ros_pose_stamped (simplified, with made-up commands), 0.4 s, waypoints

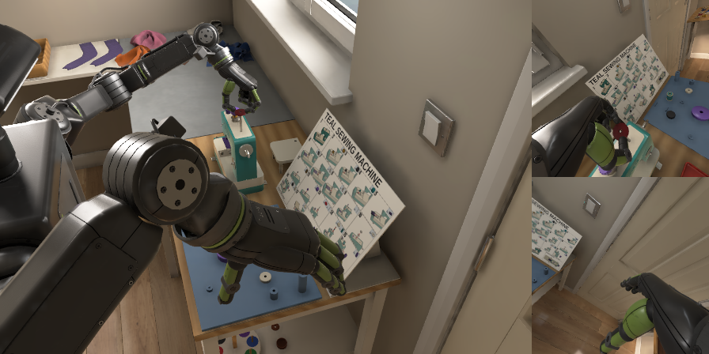R 360 -334 511, 0 0 -100, 100 0 0, 96, tips 15 -12 123, 21 106 124, 4 106 125, -13 107 122, -28 104 102. L 501 407 266, -14 -23 -96, -87 50 1, 15, tips 17 -25 107, 17 -66 108, 6 -45 63, -10 -43 56, -22 -42 51. Base. Camera 261 -632 930, 22 73 -64, 96 -30 -1
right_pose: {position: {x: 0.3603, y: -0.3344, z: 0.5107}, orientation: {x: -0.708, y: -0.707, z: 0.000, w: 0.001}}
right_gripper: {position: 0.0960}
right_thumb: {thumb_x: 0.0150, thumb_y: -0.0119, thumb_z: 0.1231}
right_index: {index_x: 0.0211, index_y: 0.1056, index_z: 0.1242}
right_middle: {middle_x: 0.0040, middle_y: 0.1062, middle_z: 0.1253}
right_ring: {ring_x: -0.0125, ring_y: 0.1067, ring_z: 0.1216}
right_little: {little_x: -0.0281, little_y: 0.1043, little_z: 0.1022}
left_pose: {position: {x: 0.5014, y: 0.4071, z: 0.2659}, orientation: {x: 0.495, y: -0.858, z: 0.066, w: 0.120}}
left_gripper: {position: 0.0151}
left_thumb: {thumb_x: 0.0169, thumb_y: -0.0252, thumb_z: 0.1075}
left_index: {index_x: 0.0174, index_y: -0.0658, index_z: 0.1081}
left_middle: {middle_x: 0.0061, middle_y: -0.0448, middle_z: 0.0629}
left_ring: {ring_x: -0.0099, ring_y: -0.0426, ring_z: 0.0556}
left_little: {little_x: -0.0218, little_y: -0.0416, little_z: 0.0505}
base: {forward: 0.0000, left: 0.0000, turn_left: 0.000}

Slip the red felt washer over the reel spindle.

right_pose: {position: {x: 0.3601, y: -0.3343, z: 0.5108}, orientation: {x: -0.708, y: -0.707, z: 0.000, w: 0.001}}
left_pose: {position: {x: 0.5012, y: 0.4067, z: 0.2628}, orientation: {x: 0.495, y: -0.858, z: 0.066, w: 0.120}}
left_gripper: {position: 0.0001}
left_thumb: {thumb_x: 0.0180, thumb_y: -0.0349, thumb_z: 0.1030}
left_index: {index_x: 0.0193, index_y: -0.0549, index_z: 0.1031}
left_middle: {middle_x: 0.0061, middle_y: -0.0448, middle_z: 0.0628}
left_ring: {ring_x: -0.0102, ring_y: -0.0420, ring_z: 0.0562}
left_little: {little_x: -0.0213, little_y: -0.0411, little_z: 0.0509}
